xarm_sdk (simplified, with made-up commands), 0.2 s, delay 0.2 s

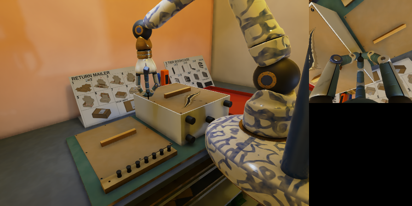R 461 183 213, 0 0 -100, 88 47 0, 7, tips 0 -11 145, 10 6 145, -10 6 145. Base. Camera -130 567 434, 76 -54 -35, -60 -80 -7
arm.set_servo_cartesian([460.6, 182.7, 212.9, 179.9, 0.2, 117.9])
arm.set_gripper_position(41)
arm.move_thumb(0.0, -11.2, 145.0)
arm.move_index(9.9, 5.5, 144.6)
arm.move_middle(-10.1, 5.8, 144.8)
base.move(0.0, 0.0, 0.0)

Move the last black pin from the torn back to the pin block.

arm.set_servo_cartesian([402.0, 283.3, 195.5, 180.0, 0.1, 117.9])
arm.set_gripper_position(0)
arm.move_thumb(0.0, -0.1, 139.0)
arm.move_index(-4.7, -3.4, 134.8)
arm.move_middle(6.5, -2.3, 134.1)
base.move(0.1, -0.1, 0.0)
